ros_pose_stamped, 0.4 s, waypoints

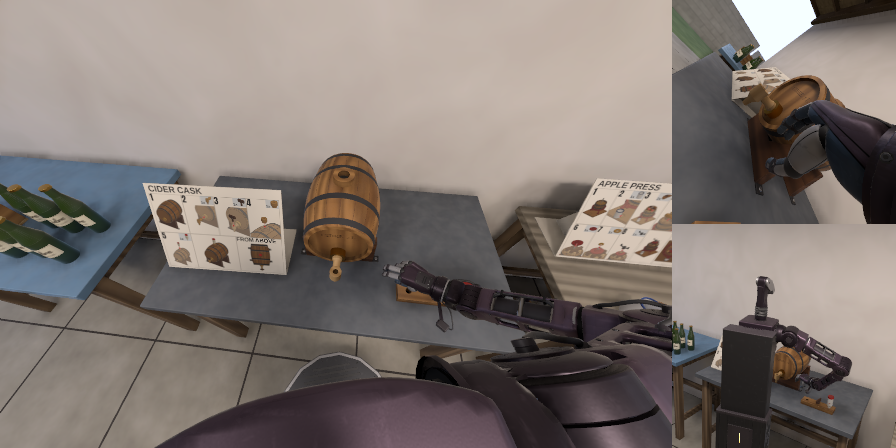R 349 -212 123, 50 36 -79, 42 70 58, 36, tips 13 15 104, 20 64 105, 5 64 105, -8 34 56, -18 33 50. Base. Camera 122 -15 734, 58 -9 -81, -15 -99 0
pose: {position: {x: 0.3490, y: -0.2116, z: 0.1228}, orientation: {x: 0.287, y: 0.901, z: 0.262, w: 0.194}}
gripper: {position: 0.0359}
thumb: {thumb_x: 0.0127, thumb_y: 0.0153, thumb_z: 0.1042}
index: {index_x: 0.0200, index_y: 0.0638, index_z: 0.1049}
middle: {middle_x: 0.0051, middle_y: 0.0638, middle_z: 0.1053}
ring: {ring_x: -0.0083, ring_y: 0.0336, ring_z: 0.0556}
little: {little_x: -0.0176, little_y: 0.0330, little_z: 0.0499}
base: {forward: 0.0000, left: 0.0000, turn_left: 0.000}

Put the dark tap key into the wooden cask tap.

pose: {position: {x: 0.3294, y: -0.2933, z: 0.1168}, orientation: {x: 0.251, y: 0.964, z: 0.052, w: 0.068}}
gripper: {position: 0.0365}
thumb: {thumb_x: 0.0126, thumb_y: 0.0153, thumb_z: 0.1041}
middle: {middle_x: 0.0049, middle_y: 0.0634, middle_z: 0.1045}
ring: {ring_x: -0.0084, ring_y: 0.0336, ring_z: 0.0550}
little: {little_x: -0.0180, little_y: 0.0328, little_z: 0.0495}
base: {forward: 0.0002, left: -0.0001, turn_left: 0.000}
